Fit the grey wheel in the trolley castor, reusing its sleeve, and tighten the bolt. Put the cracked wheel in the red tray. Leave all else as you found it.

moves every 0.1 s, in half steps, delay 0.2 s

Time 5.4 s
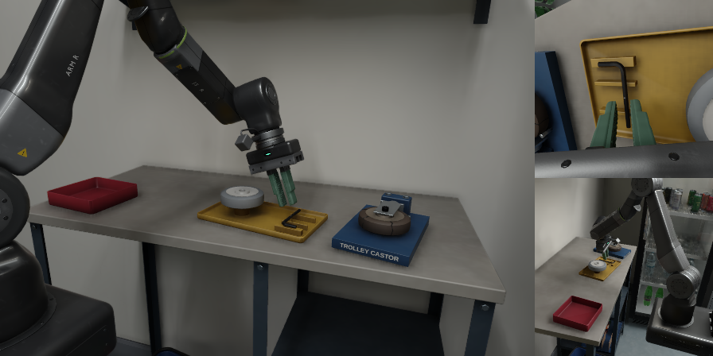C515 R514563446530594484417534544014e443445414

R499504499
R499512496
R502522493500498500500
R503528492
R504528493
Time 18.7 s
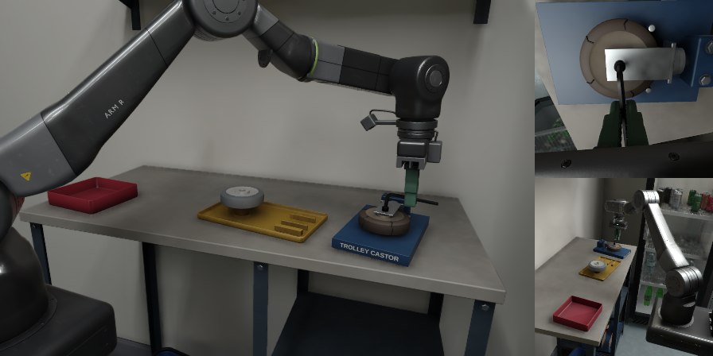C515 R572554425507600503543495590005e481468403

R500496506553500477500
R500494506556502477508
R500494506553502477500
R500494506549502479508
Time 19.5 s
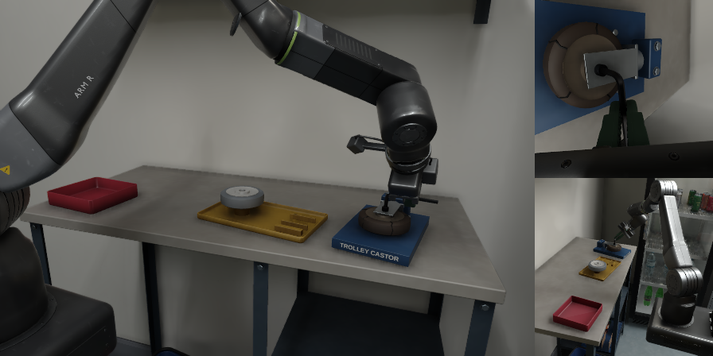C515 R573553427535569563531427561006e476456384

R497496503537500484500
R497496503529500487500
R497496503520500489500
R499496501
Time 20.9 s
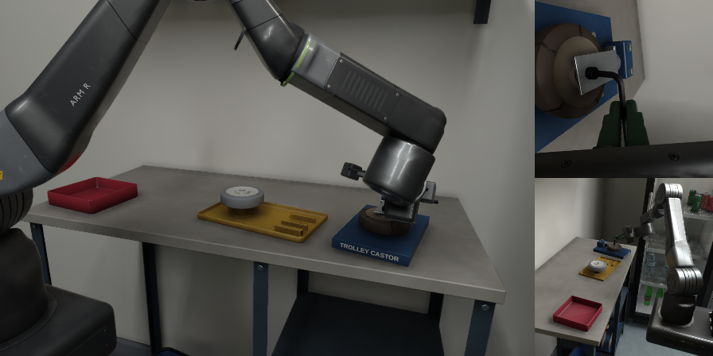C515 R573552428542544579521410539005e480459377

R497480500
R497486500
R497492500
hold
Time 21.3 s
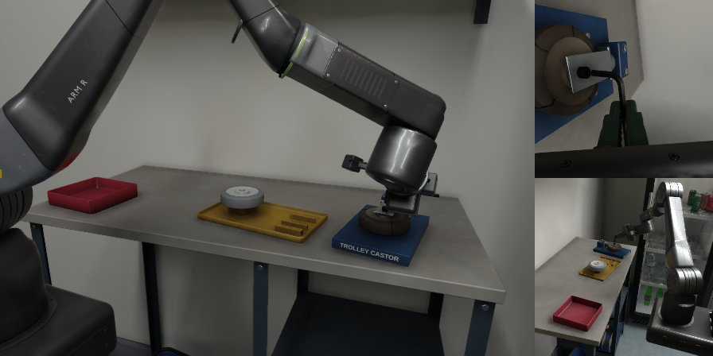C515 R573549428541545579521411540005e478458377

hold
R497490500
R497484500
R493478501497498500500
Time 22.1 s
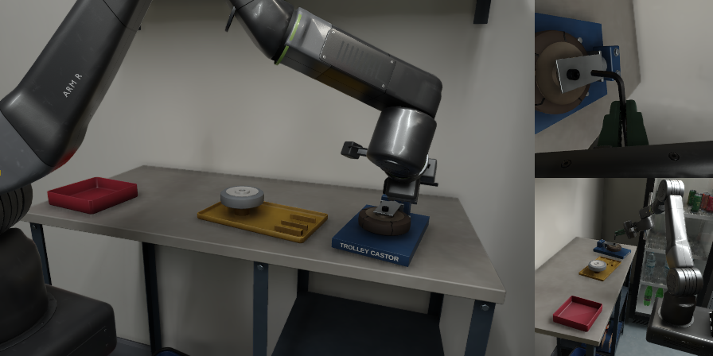C515 R570543429538550578518413546005e474454378

R440510518454472492500
R434520518449468490500
R433524517446466490500
R433522517447464487500
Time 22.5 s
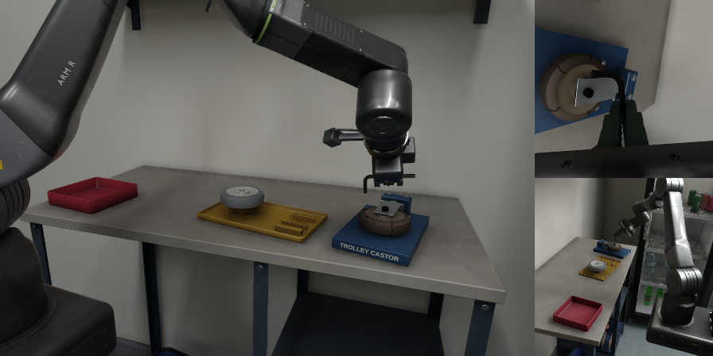C515 R557546432526574562499436577005e466448385

R433522517447464487500
R435522515448462486500
R439520514449460485500
R442518514449460485500
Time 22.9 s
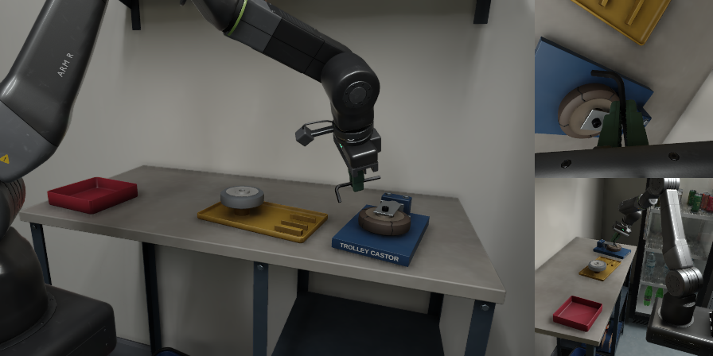C515 R544550436521590539474467591005e457445394

R442518514452460485500
R442516514454458483500
R443514513454456483500
R446514513457456483500
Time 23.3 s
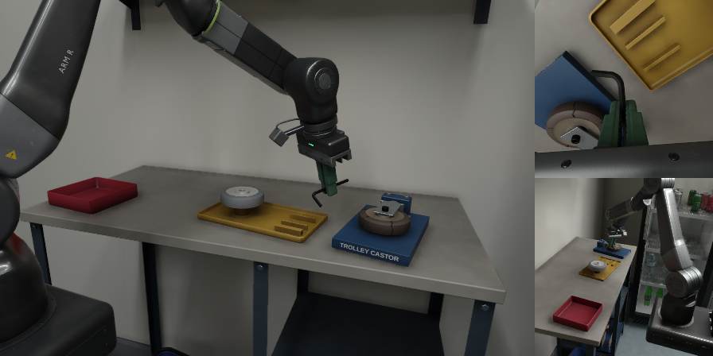C515 R532554439524596512444504583005e449443402

R449516513461456485500
R456522512466462485500
R466526511472468488500
R474528508482478492500
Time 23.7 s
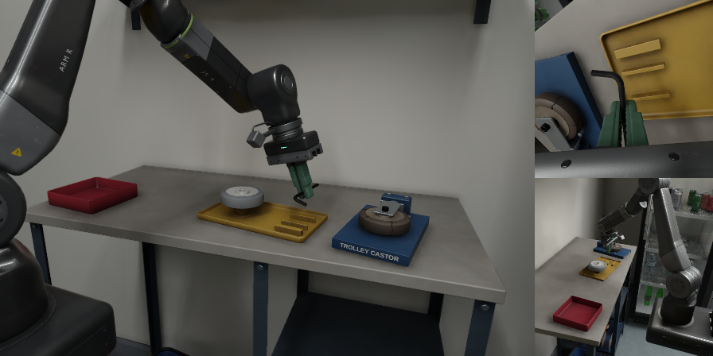C515 R522558442535593492424533556005e443443408

R483526505489486494500
R492520500494492497500
R496514498
R499506499
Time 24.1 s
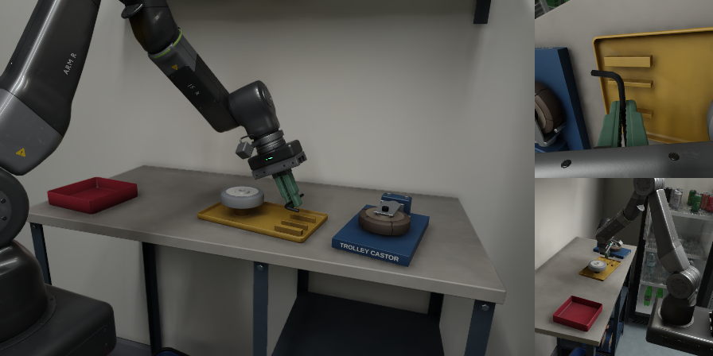C515 R518564443540591487420542543005e443445413

R499502499
hold
hold
R499502499
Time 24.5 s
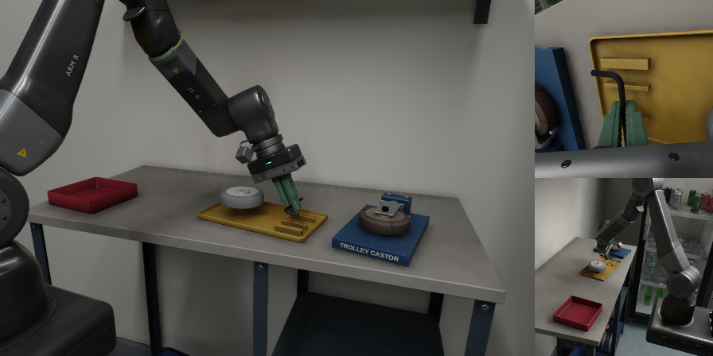C515 R518565443540591487420541542005e444446413

R499506499
R497514497
R497518497
R499516499
R497512500499500499500
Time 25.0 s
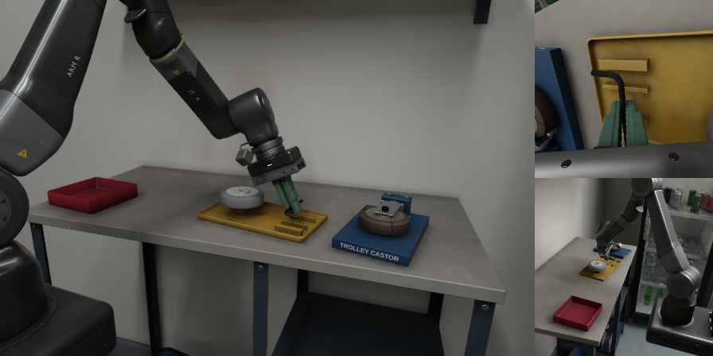C515 R518568443540591487420541542005e445447415

R497508500
R499504499500500500510
R499500499500500500508
hold
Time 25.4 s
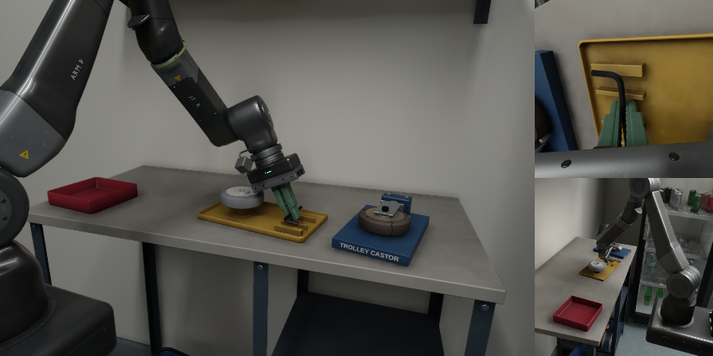C515 R518571443540590487420542542005e446448416

hold
hold
hold
hold
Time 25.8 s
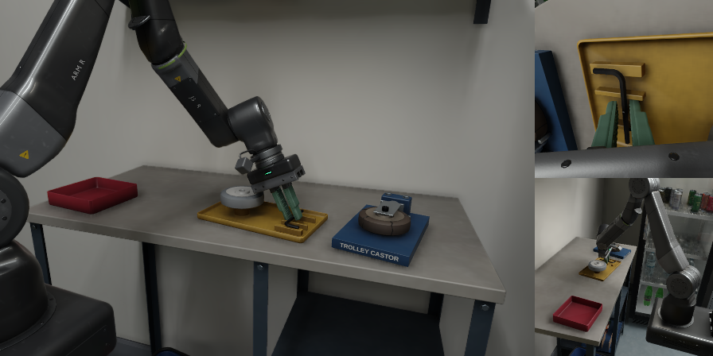C515 R518571443540590487420542542013e446448416

hold
R497496500
R494490500
R493476498
R493464498503504500511
R497456500506512500500
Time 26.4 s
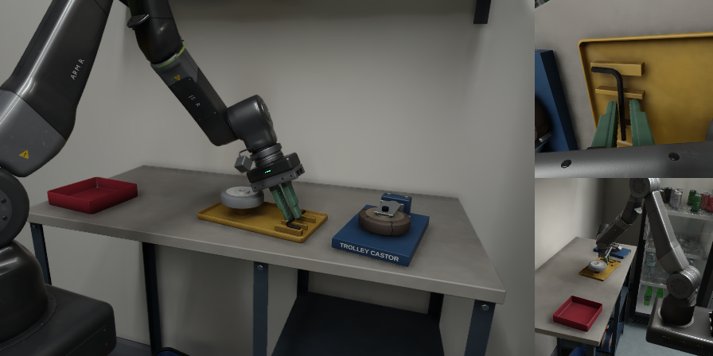C515 R517569443540590486420542542013e445447415

R503454497507524499500
R513456493511540497500
R521460491518554496500
R529472487523566495500
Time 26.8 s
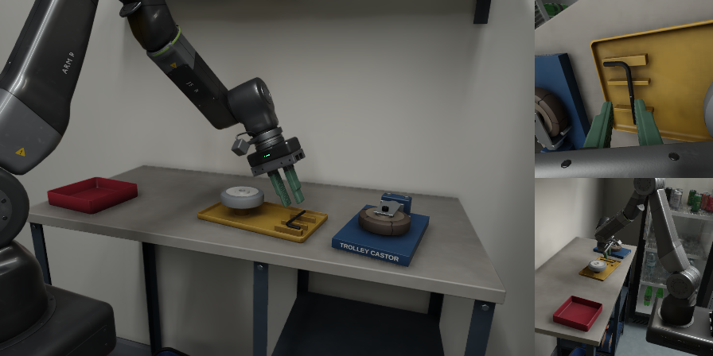C515 R518559443539591485429540558024e442444411

R533480485524576494500
R536486485526582495500
R536488485526584495500
R536488485524584494500
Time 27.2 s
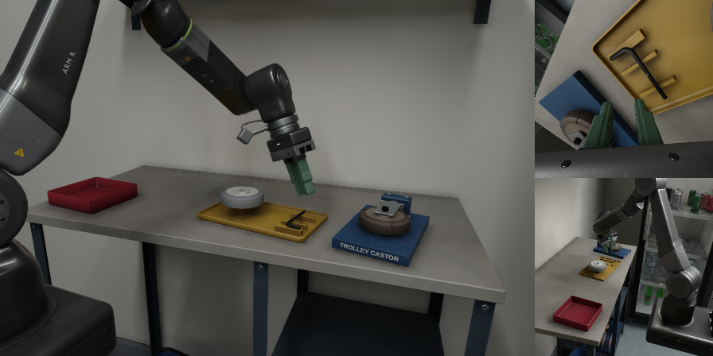C515 R526555440533593482473528592024e445445410

R534486487524584494500
R536488485524584494500
R536488485524584494500
R536486485523584495500
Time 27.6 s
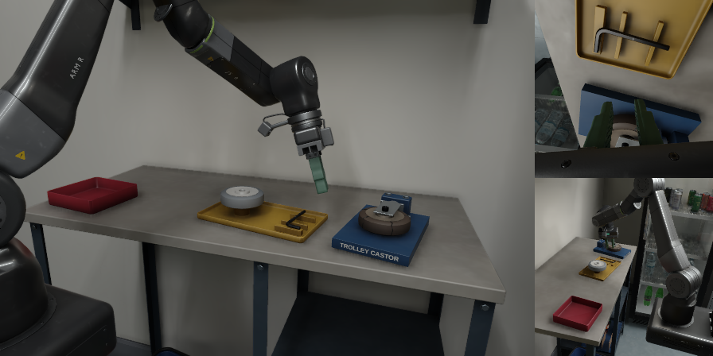C515 R534552438525595481535510593024e451448410

R534486487521586496500
R536486488520586495500
R536488488520586495500
R536486488520584498500
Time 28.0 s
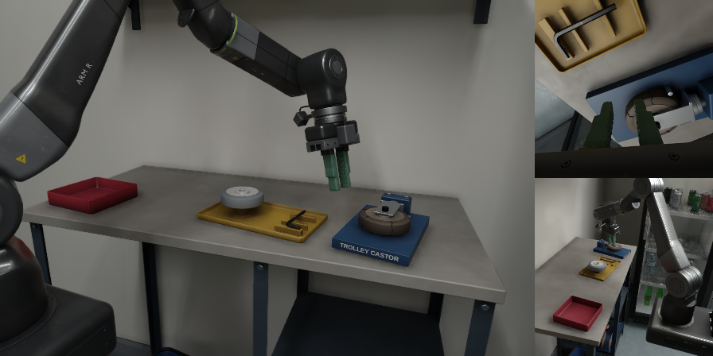C515 R542550435516597483584496554024e458451409

R537486487518584499500
R537486487517586500500
R537486487517586500500
R538488488516584502500
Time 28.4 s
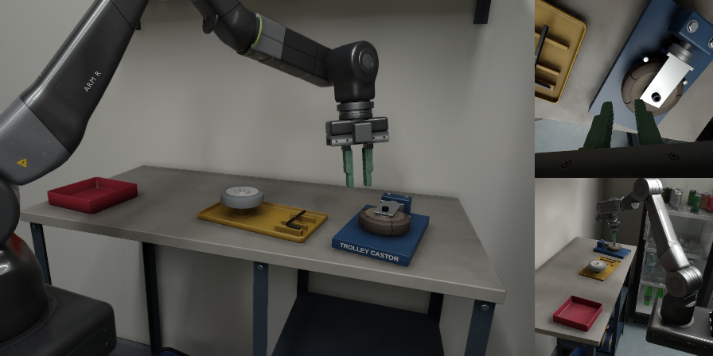C515 R550547433507599489599492492024e466455407

R537492490513580502500
R531502492513568502500
R523510492510556502500
R514514495507538502500
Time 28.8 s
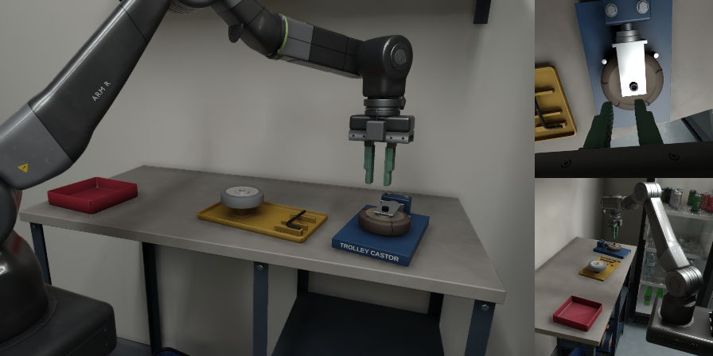C515 R559546431501600497578497438024e473461405

R509518497504524502500
R503518497
R499514499
hold
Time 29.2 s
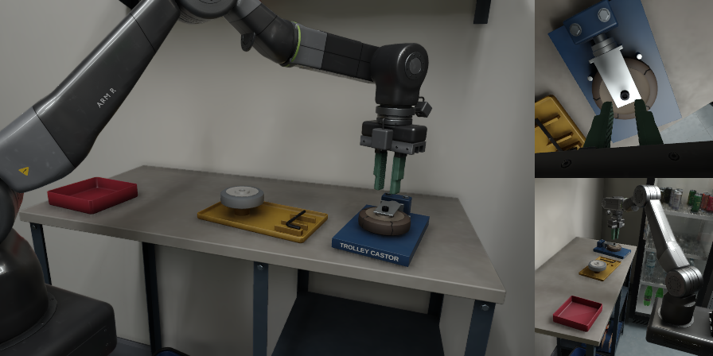C515 R561550430500600500564500423024e476464405

R497502500
hold
hold
R499502499
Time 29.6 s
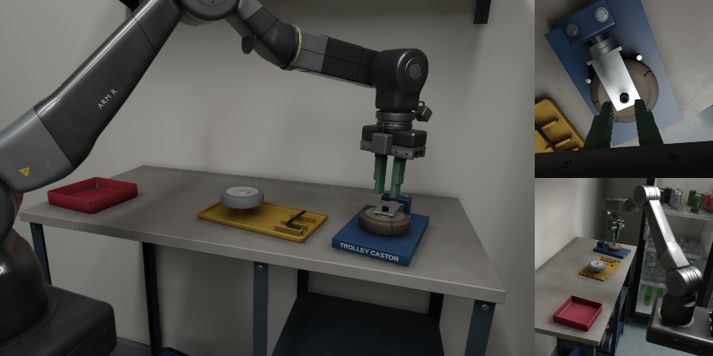C515 R561552430500600500564500423024e476464405

R499510499
R497518497500502500500
R497522497
R499522499
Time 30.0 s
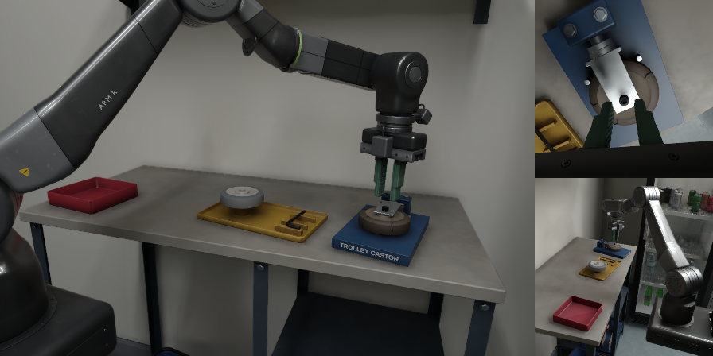C515 R562554430500600500564500423024e477465405

R497520500
R497512500
R497506500
hold
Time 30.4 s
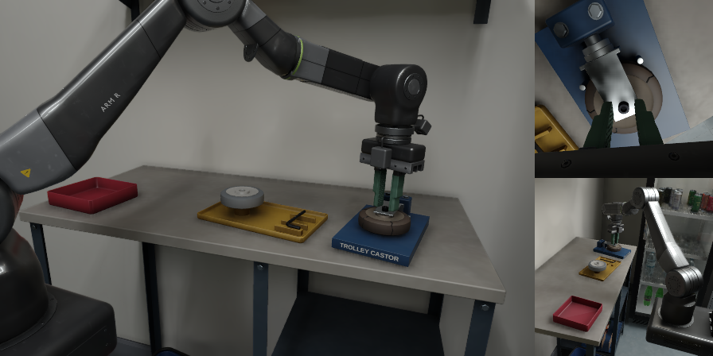C515 R562559430500600500564500423024e478466406

hold
R499498499501500499486
hold
hold
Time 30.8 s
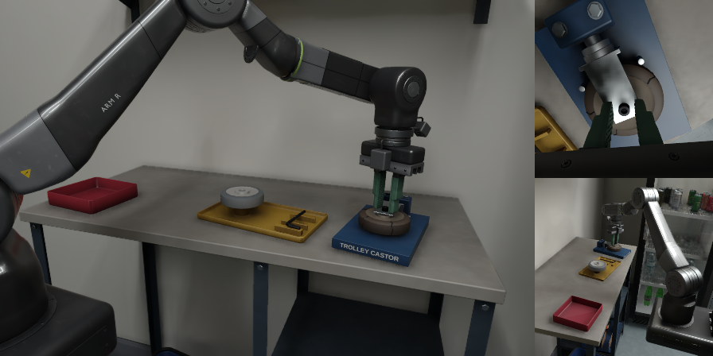C515 R562559430500600500564500423024e478466406

hold
hold
R496498498500500500497
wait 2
R496498498499450499500
R496498498499400499500
R497498497499380501500
